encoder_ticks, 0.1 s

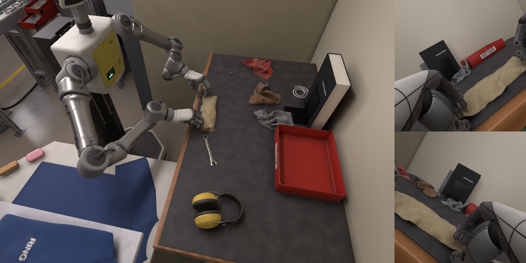R joints 44 62 -73 129 -11 -59 96, 604 -152 947, 45 20 -87, 86 15 49, 20, tips 16 32 134, 25 69 136, 7 69 136, -11 69 131. L joints 37 41 -62 129 -8 -74 77, 591 66 947, 43 -19 -88, -87 15 -46, 20, tips 16 -33 134, 25 -69 135, 7 -69 136, -11 -69 131. Torso joints 718. Base. Camera 775 -879 1820, -14 61 -78, 98 22 -1
2546,2759,1220,3516,1927,1378,3136,20,16,32,134,25,69,136,7,69,136,-11,69,131,2467,2519,1348,3515,1958,1202,2925,20,16,-33,134,25,-69,135,7,-69,136,-11,-69,131,718,0,0,2048

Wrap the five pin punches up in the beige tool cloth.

2547,2760,1221,3518,1929,1377,3135,20,16,32,134,25,69,135,7,69,136,-11,69,132,2468,2519,1348,3516,1959,1200,2924,20,15,-32,134,25,-69,135,7,-69,136,-11,-70,131,718,0,0,2048
